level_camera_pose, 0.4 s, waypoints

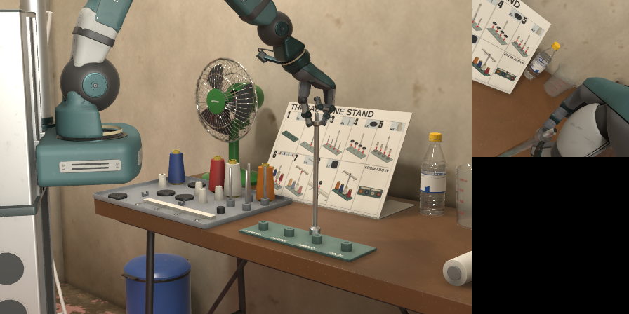R 184 211 1557, 0 100 0, 93 0 37, 10, tips 15 29 124, 15 64 125, 7 44 70. Base. Camera 1233, 0 19 98, 100 0 0
R546553639500600500593500537010t500500500i500500500m500500500 B500500500

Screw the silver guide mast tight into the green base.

R546553639500600500593500537007t485503500i514498500
